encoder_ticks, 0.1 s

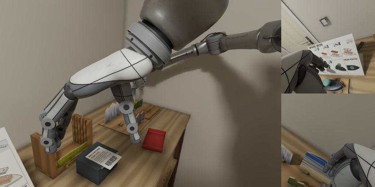R joints -3 84 -23 70 79 -27 28, 447 -856 170, 4 6 -100, 80 -60 0, 25, tips 15 30 134, 25 71 135, 6 71 135, -11 72 131. L joints 107 35 -102 86 -105 58 -98, 674 -17 370, 0 0 -100, -100 0 0, 104, tips 9 10 133, 25 -112 135, 6 -113 135, -11 -113 131. Torso joints 896. Base. Camera 662 222 534, -20 -92 -35, -98 18 9
2010,3002,1783,2847,2947,1740,2367,25,15,30,134,25,71,135,6,71,135,-11,72,131,3270,2443,892,3022,852,2713,934,104,9,10,133,25,-112,135,6,-113,135,-11,-113,131,896,0,0,2048

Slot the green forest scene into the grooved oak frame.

2016,2991,1779,2838,2942,1742,2363,25,15,31,134,25,70,135,6,71,135,-11,71,131,3269,2443,893,3022,852,2713,934,104,9,10,133,25,-112,135,6,-113,135,-11,-113,131,896,0,0,2048
